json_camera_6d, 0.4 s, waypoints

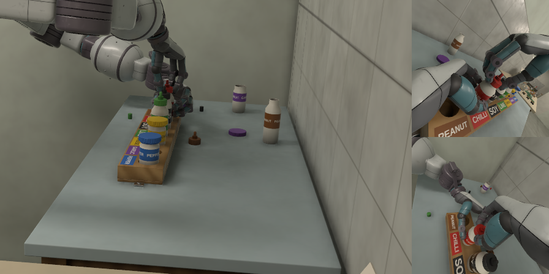R -118 -151 1872, -8 95 29, 66 -16 73, 26, tips 21 35 153, 34 81 154, 9 81 154. L -121 -89 1898, -31 54 -78, -95 -15 27, 41, tips 22 -27 153, 34 -88 155, 9 -89 154. Base. Camera 554, 7 -95 -29
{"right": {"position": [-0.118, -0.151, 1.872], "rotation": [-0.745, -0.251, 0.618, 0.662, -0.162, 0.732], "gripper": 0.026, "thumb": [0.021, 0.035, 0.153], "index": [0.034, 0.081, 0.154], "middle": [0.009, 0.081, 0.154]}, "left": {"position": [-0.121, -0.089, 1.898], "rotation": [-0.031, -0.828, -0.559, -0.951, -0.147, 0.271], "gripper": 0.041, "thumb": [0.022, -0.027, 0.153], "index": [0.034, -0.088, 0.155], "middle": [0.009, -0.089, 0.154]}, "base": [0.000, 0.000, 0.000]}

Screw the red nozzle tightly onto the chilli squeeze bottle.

{"right": {"position": [-0.117, -0.152, 1.872], "rotation": [-0.075, -0.298, 0.952, 0.994, 0.054, 0.095], "gripper": 0.012, "thumb": [0.024, 0.060, 0.145], "index": [0.032, 0.070, 0.150], "middle": [0.008, 0.069, 0.150]}, "left": {"position": [-0.121, -0.089, 1.898], "rotation": [-0.034, -0.829, -0.558, -0.952, -0.143, 0.271], "gripper": 0.026, "thumb": [0.023, -0.050, 0.148], "index": [0.033, -0.077, 0.152], "middle": [0.008, -0.077, 0.151]}, "base": [0.000, 0.000, 0.000]}
